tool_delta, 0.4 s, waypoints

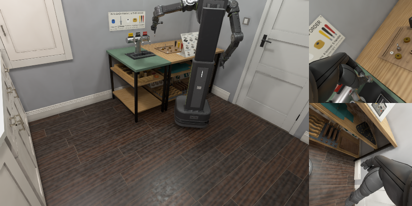R 876 794 2101, 18 98 -8, -6 10 99, 81, tips 13 -10 103, 18 89 104, 3 90 105, -11 90 102, -24 88 86. L 25 488 2390, 2 100 1, 27 1 -96, 0, tips 13 -30 105, 14 -45 106, 5 -38 55, -8 -36 49, -18 -34 44. Base. Camera 1515, 3 55 84, 100 -5 0

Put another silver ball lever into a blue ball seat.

R500499500500500500500t500500500i500500500m500500500r500500500l500500500 L354551444501501499501t501492498i501508497m500500500r500500500l500500501 B500500500
